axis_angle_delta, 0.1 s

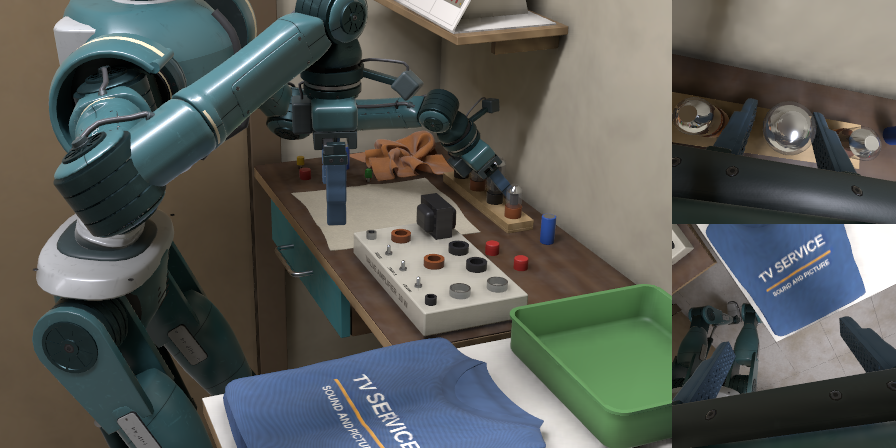R 330 -330 1119, 0 1 -100, 16 -99 -1, 110. L 560 382 850, 58 27 -77, 42 -91 -1, 55. Base. Camera 457 -1409 1567, -10 91 -41, 99 11 -1

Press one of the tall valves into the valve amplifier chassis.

right position: 0.0 0.0 0.0
left position: 0.0 0.0 0.0; rotation: 0.19 -0.79 0.59 0.1
base: 0.0 0.0 0.0
